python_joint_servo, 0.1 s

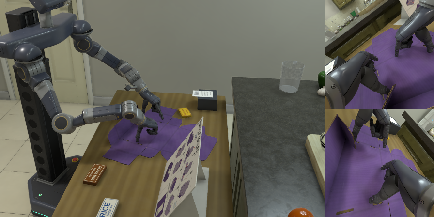R joints 18 52 -49 61 62 -71 -36, 589 -50 13, -7 4 -100, 51 86 0, 70, tips 15 -12 122, 15 102 125, 6 43 75, -10 40 66, -22 38 60. L joints 40 49 -79 97 23 -64 52, 559 83 47, 13 -19 -97, -99 5 -14, 71, tips 14 11 123, 15 -106 124, 6 -43 74, -10 -40 66, -21 -39 60. Torso joints 491. Base. Camera 1213 -1364 1008, -33 80 -50, 92 38 0
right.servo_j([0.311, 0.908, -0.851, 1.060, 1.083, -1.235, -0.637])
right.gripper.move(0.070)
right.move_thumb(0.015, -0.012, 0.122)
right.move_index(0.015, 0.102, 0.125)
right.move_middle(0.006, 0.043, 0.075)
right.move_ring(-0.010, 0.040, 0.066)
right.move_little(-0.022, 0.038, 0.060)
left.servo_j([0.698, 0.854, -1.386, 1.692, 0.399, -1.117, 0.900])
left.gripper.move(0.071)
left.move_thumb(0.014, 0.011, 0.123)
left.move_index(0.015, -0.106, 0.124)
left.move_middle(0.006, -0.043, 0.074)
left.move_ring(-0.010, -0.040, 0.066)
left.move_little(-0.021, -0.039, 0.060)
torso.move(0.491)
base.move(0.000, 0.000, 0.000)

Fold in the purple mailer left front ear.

right.servo_j([0.304, 0.899, -0.859, 1.035, 1.079, -1.232, -0.647])
right.gripper.move(0.055)
right.move_thumb(0.015, -0.007, 0.123)
right.move_index(0.017, 0.092, 0.127)
right.move_ring(-0.010, 0.041, 0.066)
right.move_little(-0.021, 0.038, 0.060)
left.servo_j([0.676, 0.824, -1.403, 1.724, 0.354, -1.166, 0.938])
left.move_thumb(0.016, 0.012, 0.123)
left.move_index(0.015, -0.105, 0.124)
